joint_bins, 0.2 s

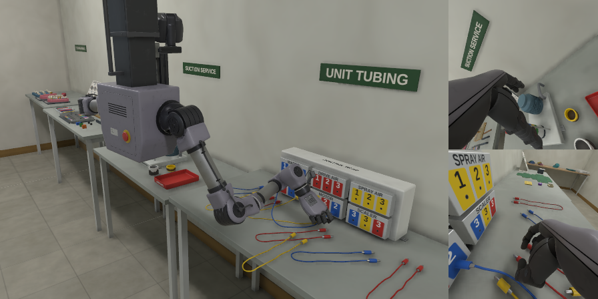R joints 5 28 95 -11 -92 119, 456 -553 48, 42 -9 -90, -36 -93 -8, 9, tips 15 29 109, 22 63 109, 5 43 74, -11 40 66, -27 38 60. L joints -2 81 132 36 -77 46, 469 483 299, 9 34 -94, -98 -12 -14, 96, tips 15 12 123, 26 -105 124, 5 -106 125, -16 -106 122, -40 -102 103. Torso joints 460. Base. Camera -693 -1105 730, 69 66 -31, 69 -72 1

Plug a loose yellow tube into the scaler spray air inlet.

94 138 162 136 127 135 24 128 128 128 128 128 128 128 128 128 128 128 128 128 128 128 129 126 128 128 127 127 255 128 128 128 128 128 128 128 128 128 128 128 128 128 128 128 128 128 128 128
